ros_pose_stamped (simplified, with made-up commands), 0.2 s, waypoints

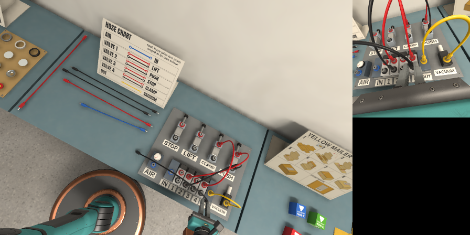R 468 -290 143, 72 26 -65, 34 -94 0, 14. Base. Camera 369 -26 961, 33 9 -94, 68 -72 17
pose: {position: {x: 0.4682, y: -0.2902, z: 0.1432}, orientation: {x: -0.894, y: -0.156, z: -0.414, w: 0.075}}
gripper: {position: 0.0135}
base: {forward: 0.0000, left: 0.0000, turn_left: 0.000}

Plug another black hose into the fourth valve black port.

pose: {position: {x: 0.4907, y: -0.2810, z: 0.1239}, orientation: {x: -0.894, y: -0.155, z: -0.415, w: 0.073}}
gripper: {position: 0.0000}
base: {forward: 0.0001, left: 0.0000, turn_left: 0.000}
